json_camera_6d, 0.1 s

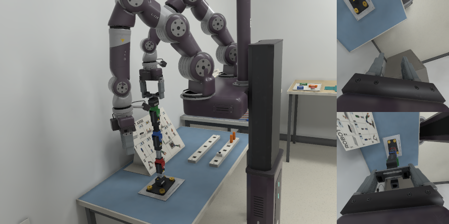R -70 -75 1264, 8 96 28, 86 8 -50, 83. L -141 127 977, 9 95 29, 37 24 -90, 48. Base. Camera 762, -8 -95 -29
{"right": {"position": [-0.070, -0.075, 1.264], "rotation": [0.502, -0.281, 0.818, 0.862, 0.079, -0.501], "gripper": 0.083}, "left": {"position": [-0.141, 0.127, 0.977], "rotation": [0.926, -0.186, 0.329, 0.368, 0.244, -0.897], "gripper": 0.048}, "base": [0.000, 0.000, 0.000]}

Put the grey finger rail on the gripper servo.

{"right": {"position": [-0.069, -0.078, 1.263], "rotation": [0.501, -0.290, 0.815, 0.861, 0.074, -0.503], "gripper": 0.061}, "left": {"position": [-0.140, 0.126, 0.977], "rotation": [0.926, -0.185, 0.330, 0.368, 0.245, -0.897], "gripper": 0.048}, "base": [0.000, 0.000, 0.000]}
